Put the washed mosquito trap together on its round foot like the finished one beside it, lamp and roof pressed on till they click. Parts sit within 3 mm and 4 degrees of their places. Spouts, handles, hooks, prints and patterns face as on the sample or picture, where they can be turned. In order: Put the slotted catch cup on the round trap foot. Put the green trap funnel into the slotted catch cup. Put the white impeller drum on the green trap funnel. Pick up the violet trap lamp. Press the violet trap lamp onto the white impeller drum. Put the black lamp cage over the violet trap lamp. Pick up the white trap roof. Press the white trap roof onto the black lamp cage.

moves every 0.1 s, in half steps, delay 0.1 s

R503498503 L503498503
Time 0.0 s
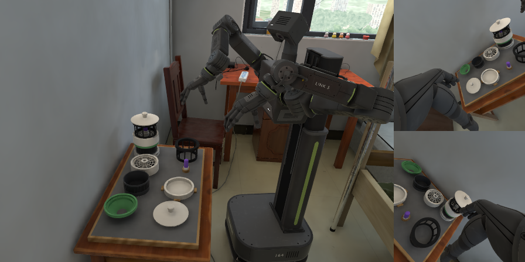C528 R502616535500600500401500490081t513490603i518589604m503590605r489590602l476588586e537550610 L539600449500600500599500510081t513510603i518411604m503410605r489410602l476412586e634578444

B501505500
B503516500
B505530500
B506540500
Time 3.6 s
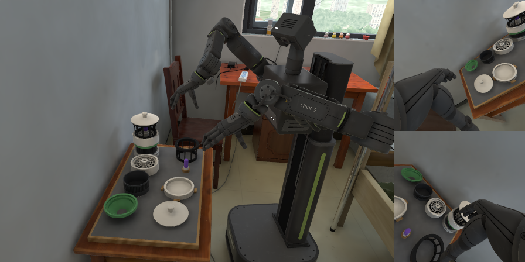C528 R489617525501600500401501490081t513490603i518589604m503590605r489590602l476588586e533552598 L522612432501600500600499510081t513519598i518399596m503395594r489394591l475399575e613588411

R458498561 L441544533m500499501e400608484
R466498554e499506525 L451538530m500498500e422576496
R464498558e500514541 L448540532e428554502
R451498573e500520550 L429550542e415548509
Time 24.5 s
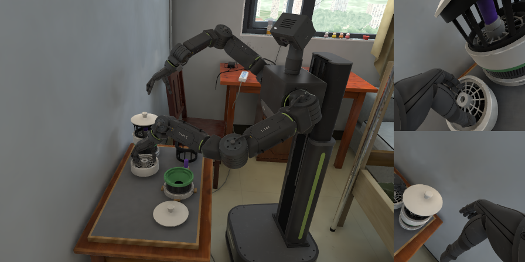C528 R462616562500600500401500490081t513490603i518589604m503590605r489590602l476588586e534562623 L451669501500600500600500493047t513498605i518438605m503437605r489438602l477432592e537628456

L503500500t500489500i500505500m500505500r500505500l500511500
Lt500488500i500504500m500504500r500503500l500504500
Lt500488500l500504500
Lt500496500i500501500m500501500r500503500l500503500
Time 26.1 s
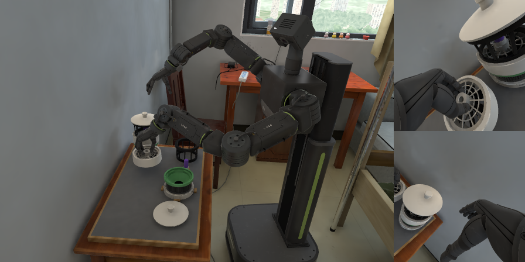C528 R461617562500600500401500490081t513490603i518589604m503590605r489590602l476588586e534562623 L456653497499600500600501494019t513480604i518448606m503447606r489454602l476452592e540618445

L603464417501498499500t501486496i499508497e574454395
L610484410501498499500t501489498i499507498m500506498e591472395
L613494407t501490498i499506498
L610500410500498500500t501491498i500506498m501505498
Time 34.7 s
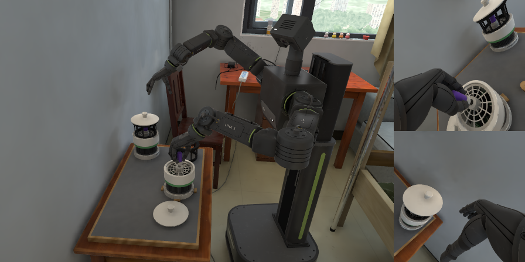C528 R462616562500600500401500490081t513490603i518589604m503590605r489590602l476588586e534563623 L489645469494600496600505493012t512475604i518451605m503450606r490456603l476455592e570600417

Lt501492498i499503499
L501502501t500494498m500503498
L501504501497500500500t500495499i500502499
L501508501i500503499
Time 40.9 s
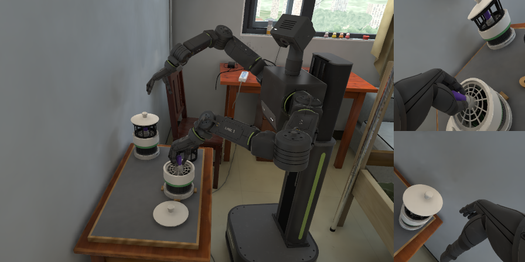C528 R462616562500600500401500490081t513490603i518589604m503590605r489590602l476588586e534563623 L489649470492599493599507489013t512475604i518451605m502448606r490456603l476454592e570601417

Lt500506500i500492500m500493500r500493500l500494500
L503488503t501511500i500487500m500489499r500484500l500485500
L501480507t501514500i499484500m501486499r500480500l500480500
L505480526t501516500i499482500m501484499r500479500l500478500e483488508
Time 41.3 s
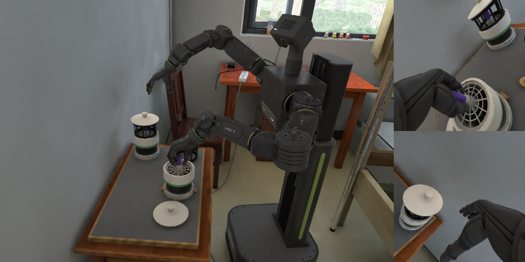C528 R462616562500600500401500490081t513490603i518589604m503590605r489590602l476588586e534563623 L489648470492599493599507489030t512483604i518441605m502440606r489445603l476444592e570601417

L507490548501500499500t500517500i499482500m501483500r500479499l499482498e468490516
L509506574503498497500t500518500i500482500m500483500r500481500l501486496e452496525
L511522597504498496500t500518497i500483498m500482499r500481499l501489495e435504539
L512530615504498496500t500517494i500484495m500482496r500482496l501484491
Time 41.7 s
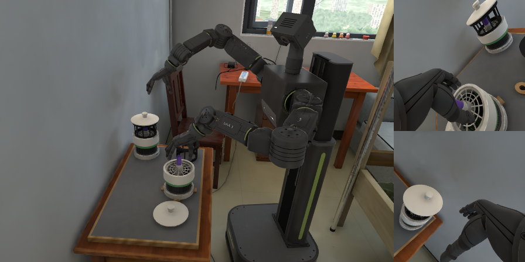C528 R462616562500600500401500490081t513490603i518589604m503590605r489590602l476588586e533562623 L490647476493600493599507490068t512501605i517421606m503421606r489422603l476424591e566600419

L513536625504498496500t499516492i500484492m500483493r500482492l500482489
L514538629504498496500t498516489i500482488m500482489r500485491l499483487e411518572
L516540631504498496500t500514489i500484488m500484489r500487491l497485487e410500582
L517540632506498495500r500491493e412480593
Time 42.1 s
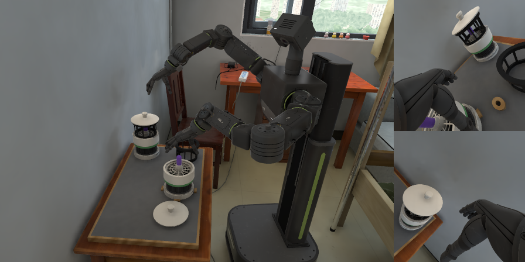C528 R462616562500600500401500490081t513490603i518589604m503590605r489590602l476588586e534562623 L492653497496600496600504491081t511525595i518397596m503397597r489398594l477404579e549602431

L516540631m500495496r500493494e415474602
L516538625504500496500r500496497l499496495e423468608
L513534614504500496500e434468608
L513528592504498496500e450476590
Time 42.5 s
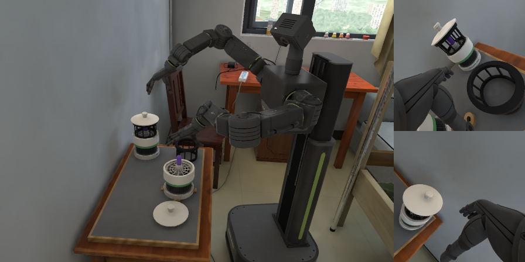C528 R462617562500600500401500490081t513490603i518589604m503590605r489590602l476588586e534562623 L494660518498600498600502492081t512531589i518390589m503389591r489389588l474396571e536597447

L509520568
L506512541
L505506520503500500500
hold
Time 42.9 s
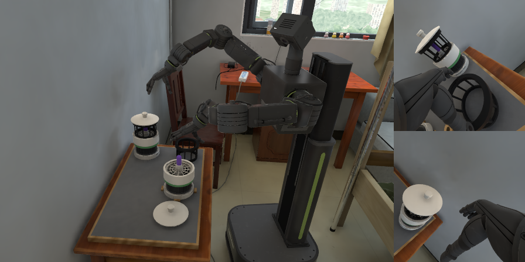C528 R462616562500600500401500490081t513490603i518589604m503590605r489590602l476588586e534562623 L495663529500600499600500493081t512531589i518390589m503389591r489389588l474395570e532596456

hold
L501498499
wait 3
L501498499
hold
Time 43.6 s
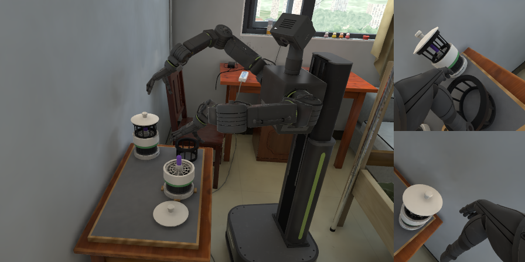C528 R462616562500600500401500490081t513490603i518589604m503590605r489590602l476588586e534562623 L495663529500600500600500493081t512531589i518390589m503389591r489389588l474395570e532597456

L501498499
hold
L501498499
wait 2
L503510497t500495505i500506505m500506505r500506505l502505506
L503518497t500490509i500511509m500512509r500512509l502509510
L503518497t500489509i500511509m500513509r500513509l502510510
Li500512508m500513508r500513508l501511509
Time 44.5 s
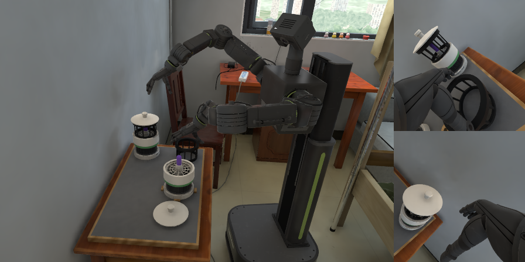C528 R462616562500600500401500490081t513490603i518589604m503590605r489590602l476588586e534562623 L495665529500600500600500493081t512525595i518397596m503397597r489397594l476401577e532598456

Lt501500500i500510506m500510505r500509505l500508507
Lt500500498i500504501m500500499r500503502l500502502
Lt500498500
Lt499495502i500503501m501499499
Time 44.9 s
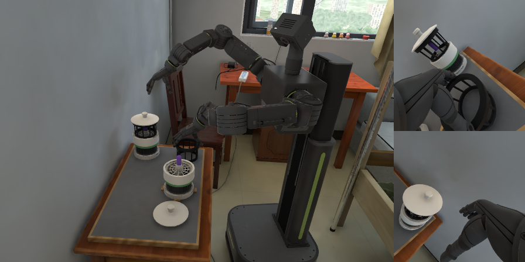C528 R462616562500600500401500490081t513490603i518589604m503590605r489590602l476588586e534562623 L495666529499600500600501493081t513523596i518401599m503403601r489406600l476409583e532598456

Lt499491505i499509505m501506503r500502501l500504503
Lt499491504i499510505m500507503
Lt499491504i499511505r501504501
Lt499491504i499512505r501504501
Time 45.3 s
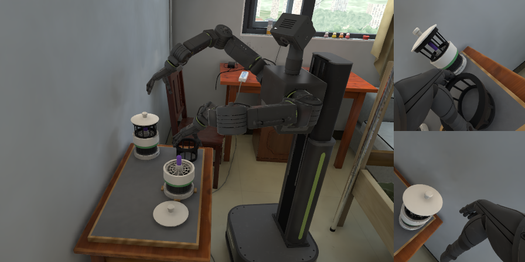C528 R462616562500600500401500490081t513490603i518589604m503590605r489590602l476588586e534562623 L495666529500600500600500493081t513520598i518400599m503402601r489405600l476412585e532598456

L501492499t498490504i499513505m501507502r501505502
L501480499t498489504r501504501
L500462497t497487504r501504501e503464500
L500442494500498500500t497486505i499513505r501505501e507436499
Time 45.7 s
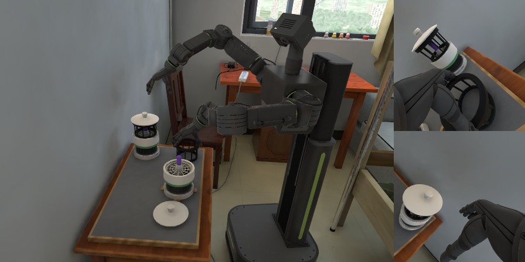C528 R461617562500600500401500490081t513490603i518589604m503590605r489590602l476588586e534562623 L495664529500600500600500493081t513520598i518402599m503403602r489406600l476412586e532596455

L502422487500496500500t498485505m500507502r501504501e513428493
L501406477500494500500t498484505i499514505m501508502e522430479
L498394463e534422469
L496388446503496500500e548416455
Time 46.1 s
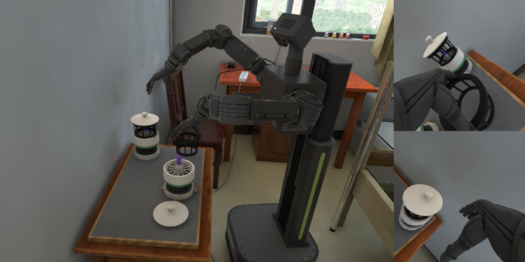C528 R462616562500600500401500490081t513490603i518589604m503590605r489590602l476588586e534562623 L495652526500600501600500495081t512520598i518402599m503403602r489406600l476412586e535585453

L495390428503496500500e560428438
L493396411e569446427
L493408396500496500500i498513505r501505502e573466420
L491420385500494500500e576484418
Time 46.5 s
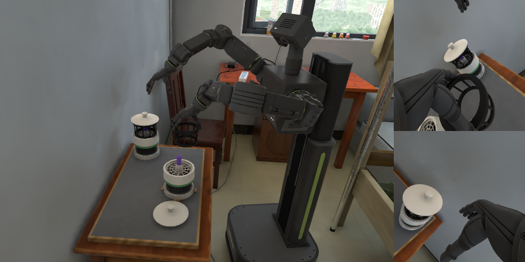C528 R462616562500600500401500490081t513490603i518589604m503590605r489590602l476588586e534562623 L493635515499600502600501497081t512520598i518402599m503403602r489406600l476412586e546574442

L490432378e578496419
L489442371501494501500r501507502e580508422
L489454368e580516428
L489470368501496501500e576526435
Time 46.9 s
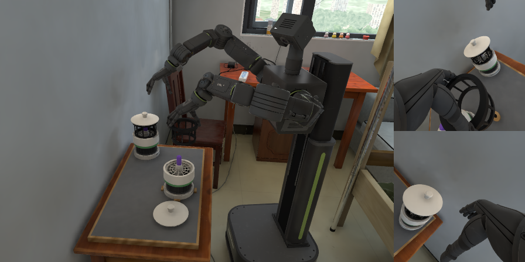C528 R462616562500600500401500490081t513490603i518589604m503590605r489590602l476588586e534562623 L491624495499600503600501500081t512520598i518402599m503403602r489407600l476412586e559575429

L490494375501496499500e564532445
L492520389501494499500e550546453
L494548415500494500500
L496570440500494500500
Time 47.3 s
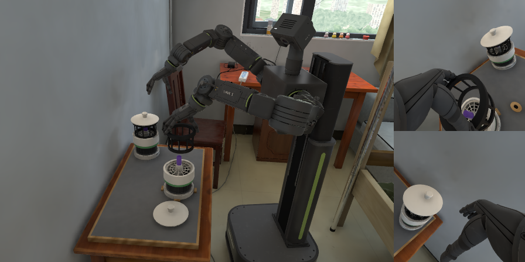C528 R462616562500600500401500490081t513490603i518589604m503590605r489590602l476588586e534562623 L490624476499600504600501502081t513520598i518402599m503403602r489407600l476412586e568581420

L498572463
L501560483
L502538493
L503520500i498512504m500507501r502508503
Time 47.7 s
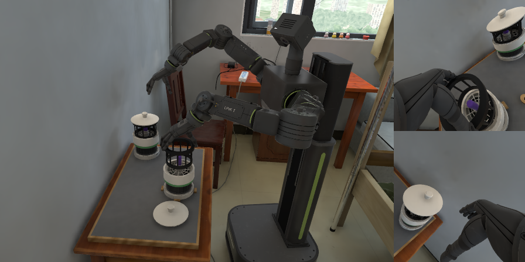C528 R462616562500600500401500490081t513490603i518589604m503590605r489590602l476588586e534562623 L489635470499600504600500504081t513520598i518402599m503403602r489407600l476412586e570586418

hold
hold
Lm501506501r502510503
hold
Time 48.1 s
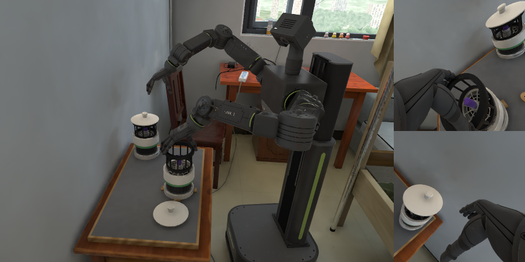C528 R462616562500600500401500490081t513490603i518589604m503590605r489590602l476588586e534562623 L489636470499600504600500504081t513520598i518402599m503403602r489407601l476412586e570587418

hold
hold
Lt496484505r502511503
L503498503
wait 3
L501500501497500500500
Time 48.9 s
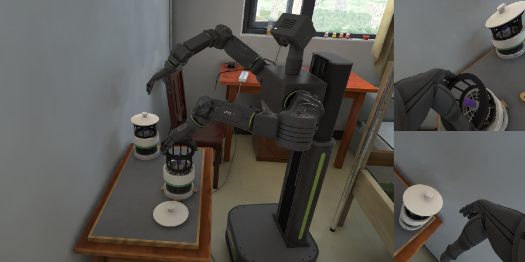C528 R462616562500600500401500490081t513490603i518589604m503590605r489590602l476588586e534562623 L489636470499600504600500505081t513521598i518402599m504403602r489407601l476412586e570587418

L501502501494500500500
L500504500492500500500
L501506501
L501512501
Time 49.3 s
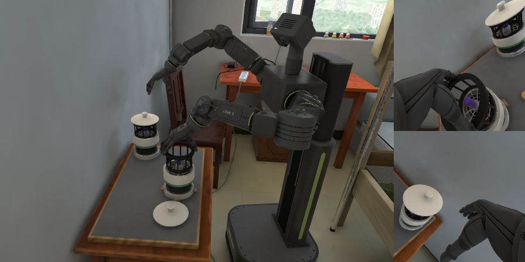C528 R462616562500600500401500490081t513490603i518589604m503590605r489590602l476588586e534562623 L489637470500600501600500505081t513521598i518402599m504403602r489407601l476412586e569586419

L501514501t495484505i499511504
L501514501
L501510501
hold
